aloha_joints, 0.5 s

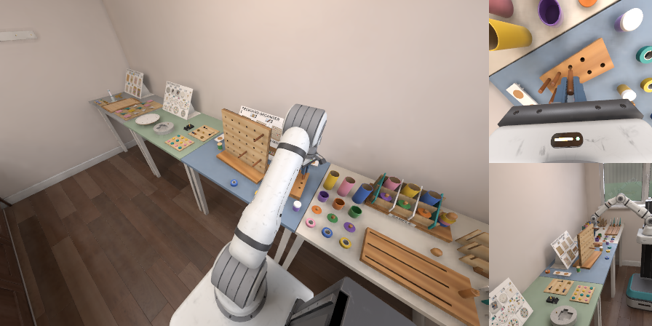R joints 83 46 85 -5 46 -61, 121 -631 135, -6 -7 -100, 31 95 -8, 11. Torso joints 553. Base. Head -51 42. Camera -24 85 790, 47 -57 -67, -78 -63 0
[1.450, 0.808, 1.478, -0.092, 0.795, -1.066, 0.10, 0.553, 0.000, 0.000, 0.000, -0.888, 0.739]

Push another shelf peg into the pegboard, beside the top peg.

[1.169, 0.502, 1.896, -0.872, 0.563, -0.158, 0.00, 0.553, 0.000, 0.000, 0.000, -0.888, 0.739]
